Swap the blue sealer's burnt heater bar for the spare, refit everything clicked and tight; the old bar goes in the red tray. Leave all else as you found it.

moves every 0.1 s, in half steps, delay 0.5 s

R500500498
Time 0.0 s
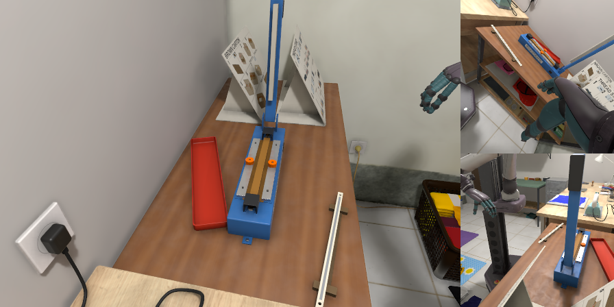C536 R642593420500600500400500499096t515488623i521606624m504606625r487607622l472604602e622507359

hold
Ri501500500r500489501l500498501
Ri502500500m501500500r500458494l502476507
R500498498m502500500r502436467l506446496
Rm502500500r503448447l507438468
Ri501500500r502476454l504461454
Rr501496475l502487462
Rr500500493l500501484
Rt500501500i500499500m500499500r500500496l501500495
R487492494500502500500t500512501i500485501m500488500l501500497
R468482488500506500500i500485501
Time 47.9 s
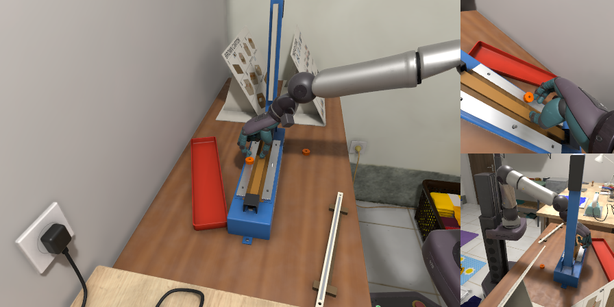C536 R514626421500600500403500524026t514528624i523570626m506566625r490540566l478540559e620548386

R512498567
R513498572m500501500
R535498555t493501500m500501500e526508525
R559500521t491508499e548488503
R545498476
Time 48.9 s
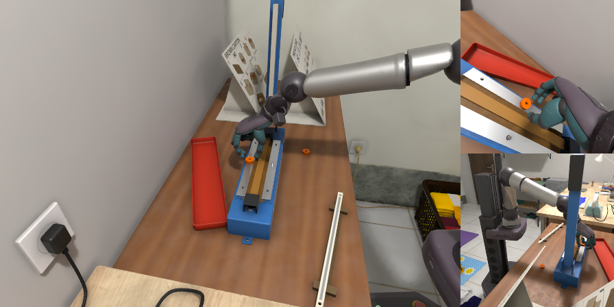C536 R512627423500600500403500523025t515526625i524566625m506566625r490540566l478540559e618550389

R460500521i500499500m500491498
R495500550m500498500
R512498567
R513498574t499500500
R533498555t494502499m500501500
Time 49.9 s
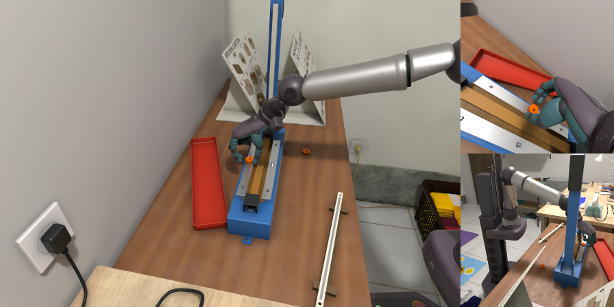C536 R508626419500600500403500523031t520520626i524566625m506566625r490540566l478540559e615550388

R470500440i500492499
R442502473i500495499
R440500503i500499500m500494498
Rm500499500
R487498502i500501500
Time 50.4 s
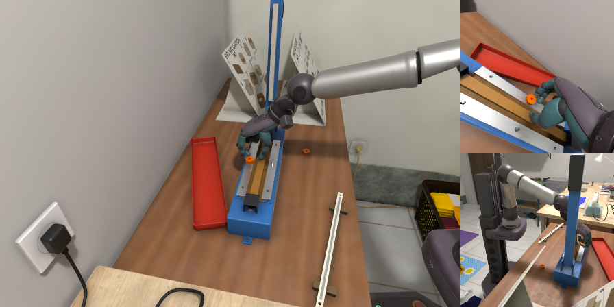C536 R513626418500600500403500524027t514528624i523573626m506566625r490540566l478540559e620547385

hold
R500498498
hold
R510498510
R531498532
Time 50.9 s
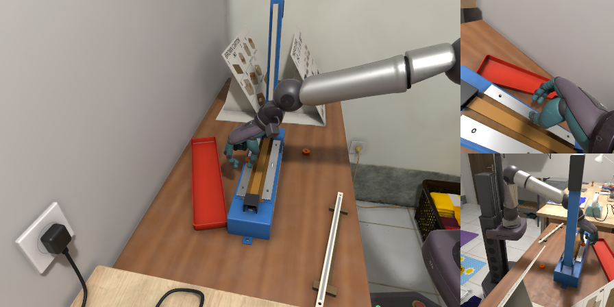C536 R504627412500600500403500523023t515527624i524566625m506566625r490540566l478540559e613548384

R535498555
R519498573
R521498565
R549500533t496507499
R556500492
R528498460t500501500
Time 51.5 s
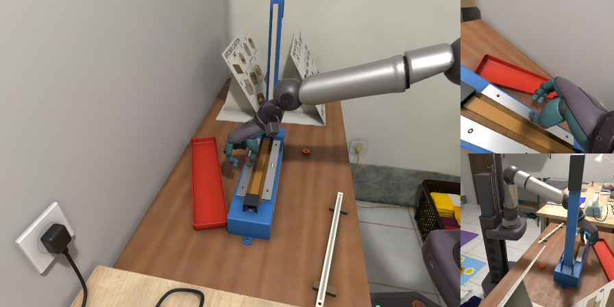C536 R505626413500600500403500523024t515528624i524566625m506566626r490540566l478540559e614549385

R495498438
R491500419t501499500e498480465
R485500428i500492499
R456500463
R450502505i500499500m500491497
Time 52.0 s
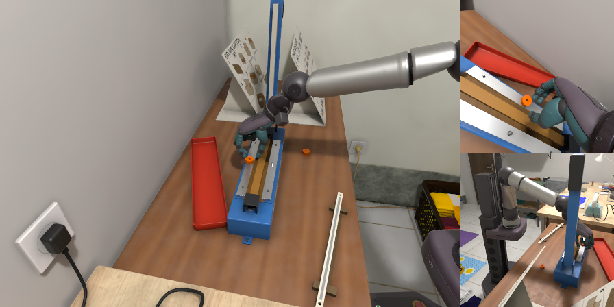C536 R513626423500600500403500523024t514528624i524566625m506566626r490540566l478540559e619549388

R477500538m500497499
R506500558i500501500m500499500
R511498573m500501500
R521498565m500501500
R549500533t497507499
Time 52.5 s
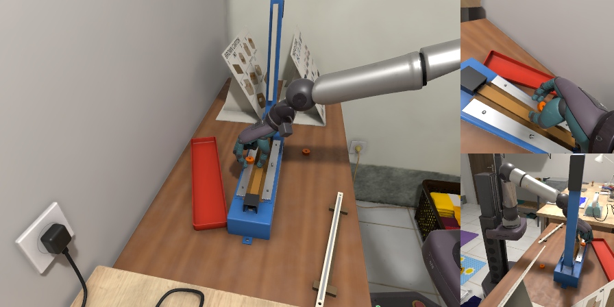C536 R511626411500600500403500523025t515527624i524566625m507568626r490540566l478540559e618546382

R557498490
R528496458t500501500
R495498438
R493500419
R484500430i500492499
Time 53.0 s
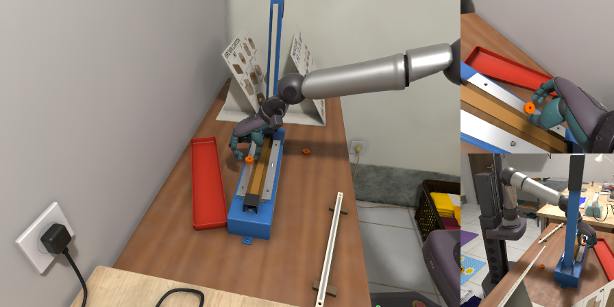C536 R508626422500600500403500523027t515524625i524566625m507566625r490540566l478540559e615551389

R456500461i499494499e464510499
R450502505i500499500m499491498
R477500538m500497500
R505498560m500499500
R511496573m500501500
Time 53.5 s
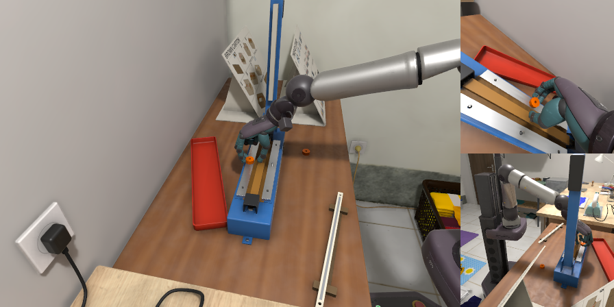C536 R512626416499600500403499523028t515528624i524570626m506571626r490540566l478540559e619546384

R519498564m500501500
R549500531t498507499
R557500490
R528496458500504500500t500501500
R494498436500512500500
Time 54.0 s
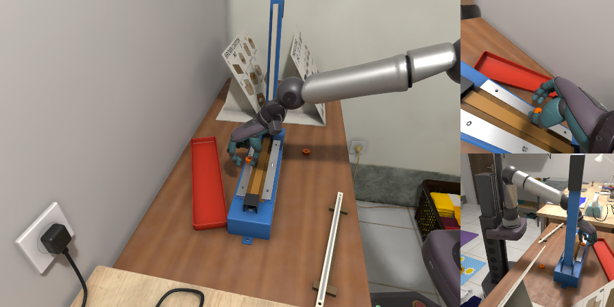C536 R507626415500600500403501523026t517525625i524566625m506565625r490540566l478540559e615549386

R483500416500524500500
R475500428500534500500i500492498
R448500472500542500500
R452500518500538500500i500499500m500493499
R491498537e478506500
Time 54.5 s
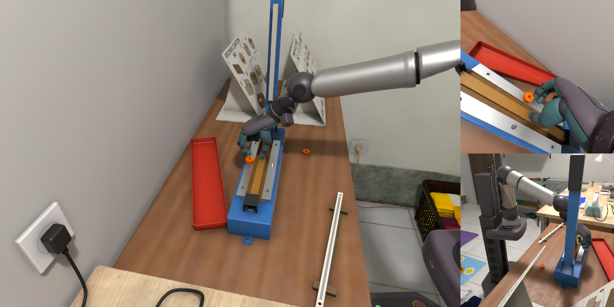C536 R515626422500600500403500524025t515528624i523568626m506566625r490540566l478540559e620548387

R528496536i500501501m500499500
R537496521m500501500
hold
R506498501500500500500
hold
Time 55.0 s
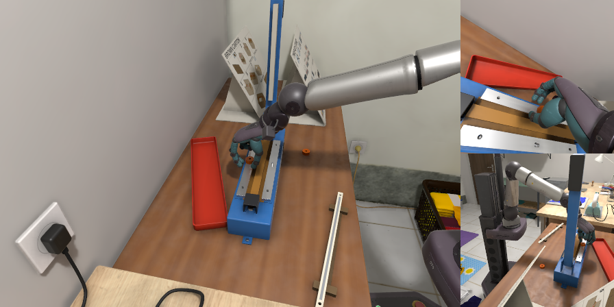C536 R506627412500600500411500545024t515527625i524565625m507567625r490540566l478540559e611544375

hold
hold
hold
Rt500506500i500493500m500494500
hold
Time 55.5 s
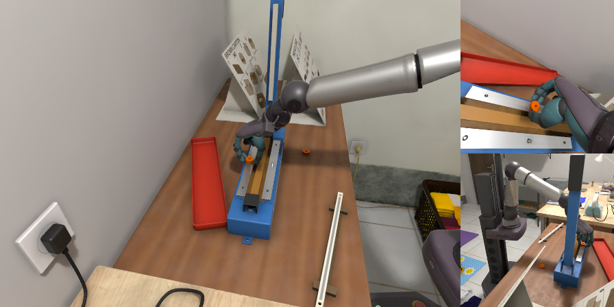C536 R510626417500600500413500549024t515527625i524566626m507566625r490540566l478540559e613544376

Rt500506500i500493500
Rt500504499i499497499m500499499
Rt501509497i499495498m499497498r500500499l500500499
Rt501514495i499493497m499495497r500500497l501500497
Rt502515495i499492497m499494497
Rm500494498r500500497
Rr500500497l501500498
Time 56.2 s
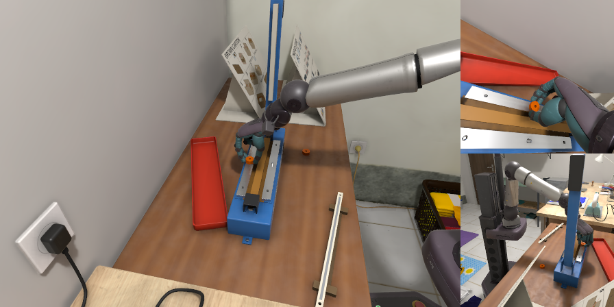C536 R510626417500600500413500549019t515529625i524562627m507563626r490540566l478540559e613544376

Rl500500498
hold
Rr500501497l500500498
R500498498500498500500
R502496498500484500500r500501497l500501498
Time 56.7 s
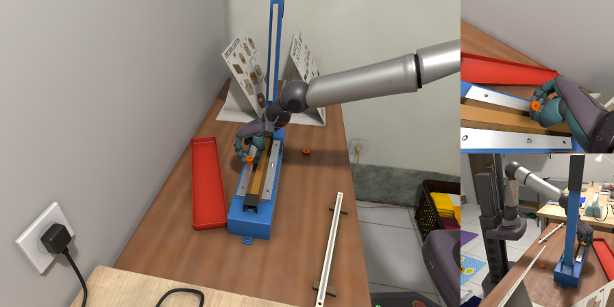C536 R510626417500600500413500549016t515531624i525562626m506562625r490540562l479540557e613544376

R502494498500470500500
R502492500500458500500
R502490500500456500500i498492498r500501499l500501498
R502492500500468500500
R502494500500482502500
Rt501513496i498491497r499501499
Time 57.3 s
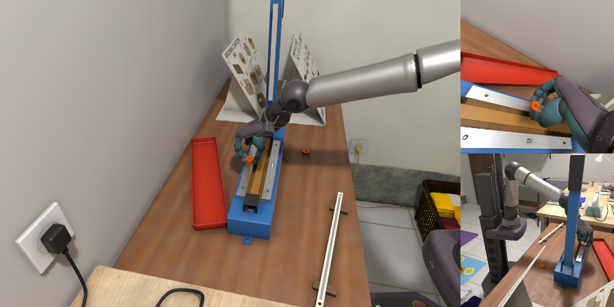C536 R510626417500600500412500547016t515531624i524562626m506562625r490541558l479540553e613544376

hold
hold
hold
R502494498
R501488496
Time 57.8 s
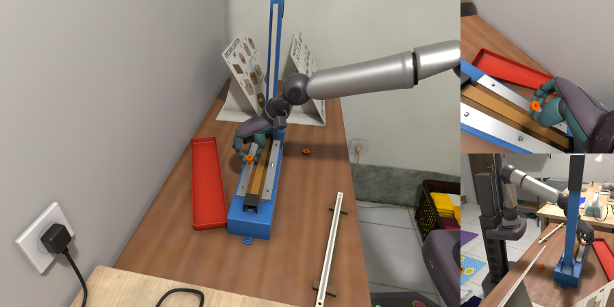C536 R510625417500600500403500524017t515531624i524562626m506562625r490542557l478541551e617547385

R498474491
R490462480
R472462452
R455470425
R441482404
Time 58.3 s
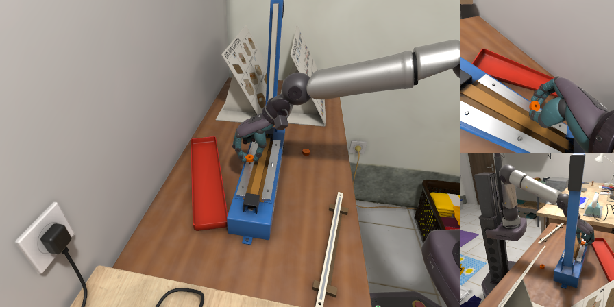C536 R510625417500600500403500523017t515531624i524562626m506562625r490542556l478541551e618548385

R433492392
R429500389e445504467
R429504387
R431510388
R431516390
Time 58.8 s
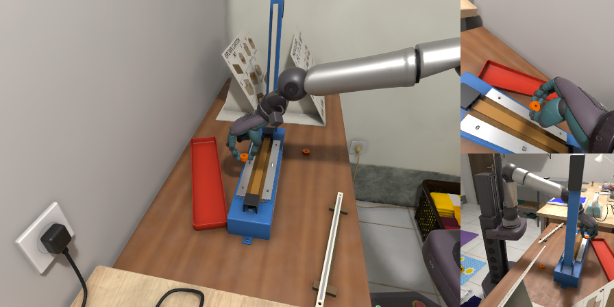C536 R505619409500600500403500523017t515531624i524562626m506562625r490542556l478541551e616546382

R431524390
R433532392
R434544394
R437554401
R447564415
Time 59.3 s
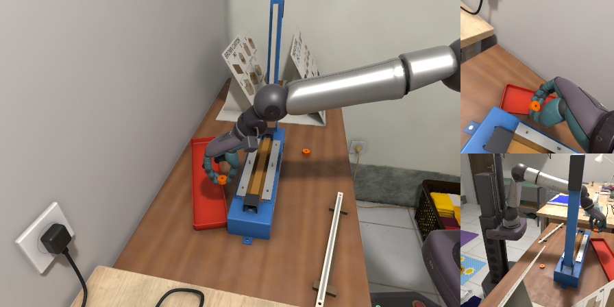C536 R490619386500600500403500523017t515531624i524562626m506562625r490542556l478541551e604546374

R458572431
R474572454t500513497r500501500e452532483
R485570473
R494558489
R499544496
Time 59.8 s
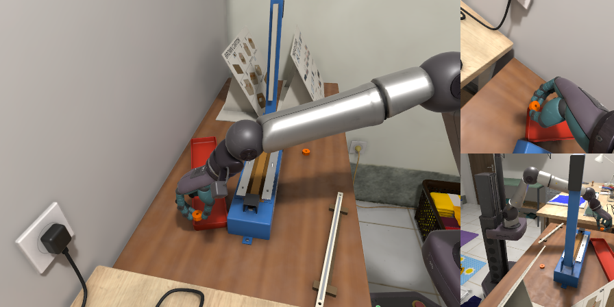C536 R475628364500600500403500523017t515531624i524562626m506562625r490542556l478541551e590551366

R502526498
hold
R502502500t502514496
hold
hold
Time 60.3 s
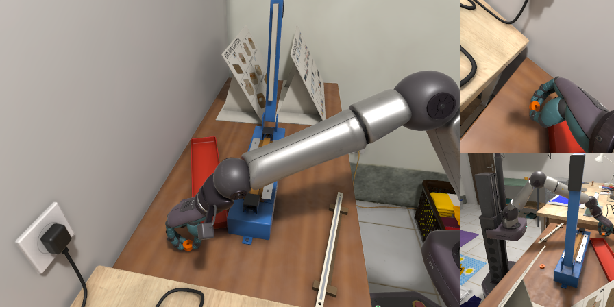C536 R470642356500600500403500523017t514530625i524562626m506562625r490543556l478541551e580557362

R502498500t501507498i499496499m500497499
R502496500t499500500i500499500m500499500
Rt500498500i500502500m500502500
Rt500496500i500504500m500505500
Rt501494500i500508500m500507500r500499502l500499501
Rt501495500m500506500r500500504l501497503
Rt501498500i500504500m500503500r500499505l501498505
Rr500499503
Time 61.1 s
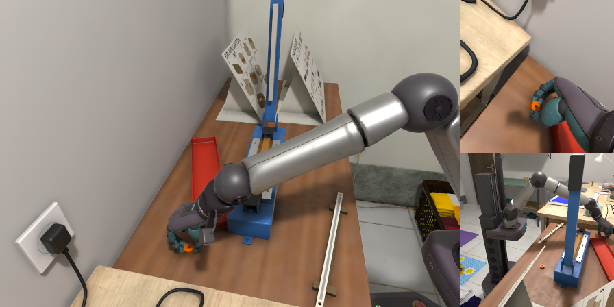C536 R470644356500600500403500523018t514529625i524562626m506562625r490543556l478541551e579558362

Ri500499500r500497504
R500496500t500501500r500498504l500501503
R500484500
R502472500498500500500r500500502l500500503
R504458503496500501500r500500502
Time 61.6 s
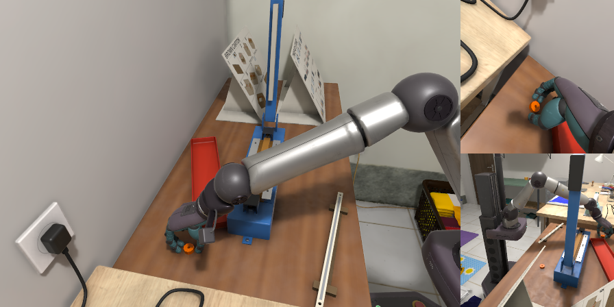C536 R470644356500600500403500523032t515523625i524570626m506570625r490542560l478539554e580558362

R505454507494500501500
R505464505494500501500
R504480503496500501500
R502492500
hold
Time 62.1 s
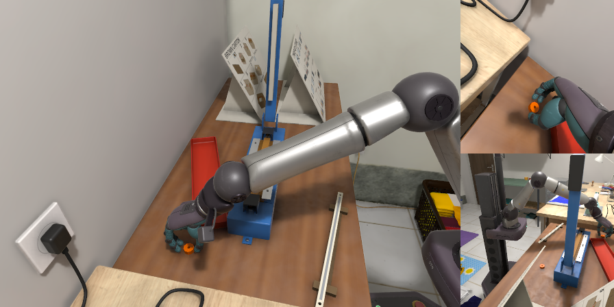C536 R470642356500600500403500523030t515524625i524569626m506570625r490540565l478540558e580557362

hold
hold
hold
hold
Rt500496501i499506501m500496498
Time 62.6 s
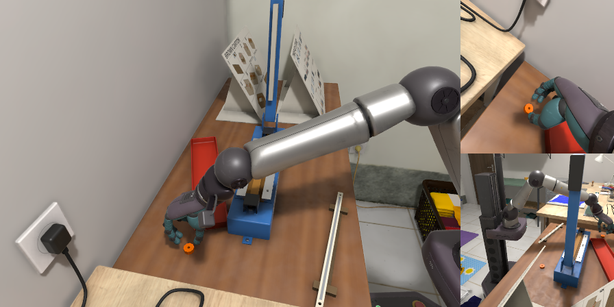C536 R471636357499600496403500523030t515524625i524569626m506570625r490540566l478539559e582556363

Rt500485502i497518502m499483486
Rt500473500i495529500m499477469
Rt500469498i493529497m500480459
Rt501477497i494520496m501492467
Ri496509497m501499482
Rt500496499m501499491
hold
Rt500499500m500499497
